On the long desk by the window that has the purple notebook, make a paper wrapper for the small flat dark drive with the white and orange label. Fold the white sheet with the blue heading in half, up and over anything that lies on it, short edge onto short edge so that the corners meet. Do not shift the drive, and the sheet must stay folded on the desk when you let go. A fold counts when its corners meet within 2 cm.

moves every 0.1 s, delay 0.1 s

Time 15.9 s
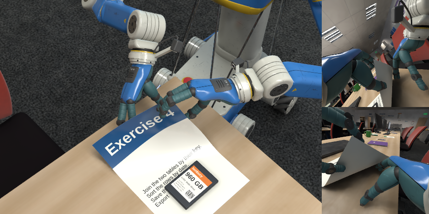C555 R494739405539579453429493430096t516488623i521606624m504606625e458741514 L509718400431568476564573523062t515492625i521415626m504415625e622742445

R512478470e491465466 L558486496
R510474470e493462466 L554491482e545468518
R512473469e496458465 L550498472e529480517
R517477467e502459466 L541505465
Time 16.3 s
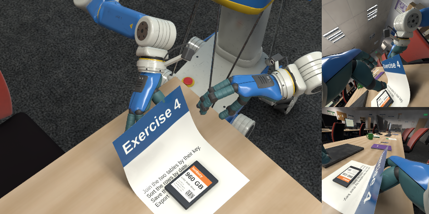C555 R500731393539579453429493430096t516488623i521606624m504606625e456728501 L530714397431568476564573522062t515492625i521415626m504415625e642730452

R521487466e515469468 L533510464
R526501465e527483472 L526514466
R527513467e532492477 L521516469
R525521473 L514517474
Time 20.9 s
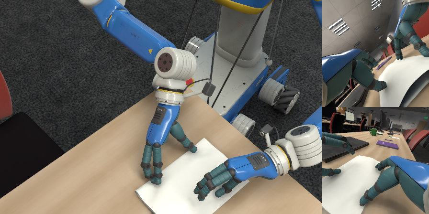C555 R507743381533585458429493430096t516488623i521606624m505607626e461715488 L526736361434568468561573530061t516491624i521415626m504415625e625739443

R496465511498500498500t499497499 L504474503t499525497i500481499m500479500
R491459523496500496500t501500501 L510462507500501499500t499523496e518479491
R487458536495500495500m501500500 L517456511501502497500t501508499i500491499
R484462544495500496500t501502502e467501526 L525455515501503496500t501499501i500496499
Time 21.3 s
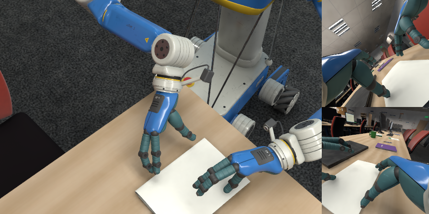C555 R506732385535583457429493430096t514486621i521606624m503606626e457714489 L528729361434568468561573530096t515514622i521398625m504397626e628735440

R484466548496500497500e469500527 L531458518501504495500
R486474543t501500500e474500524 L532465518502504496500t500497501
R490482534e482501518 L526475514502504497500
R495489521e490500510 L516485509501503498500
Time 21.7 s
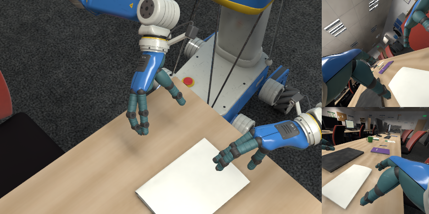C555 R500720401538579452429492430096t515488623i521606624m504607626e445714499 L538714368437573472567569529096t515513623i521396625m504394625e639724441

R498494510500500500500e496499504 L507493504
hold
hold
hold
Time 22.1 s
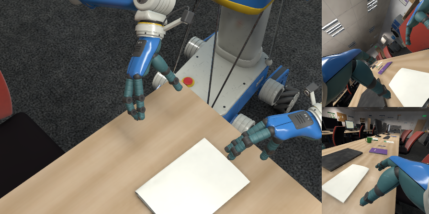C555 R498717406538579452429492430096t515487623i521606624m504607626e443714502 L543710370438574475569567528096t515513623i521396625m504394625e642722442

hold
hold
hold
hold
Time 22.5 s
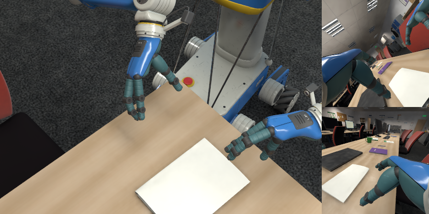C555 R498717406538579452429493430096t515487623i521606624m504607626e443714502 L543710370438574475569567528096t515513623i521396625m504394625e642722442

hold
hold
hold
hold
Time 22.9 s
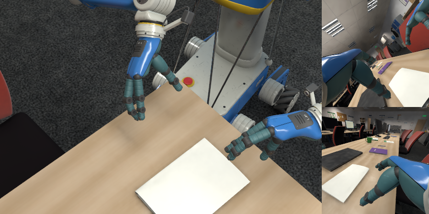C555 R498717406538579452429493430096t515487623i521606624m504607626e443714502 L543710370438574475569567528096t515513623i521396625m504394625e642722442

done
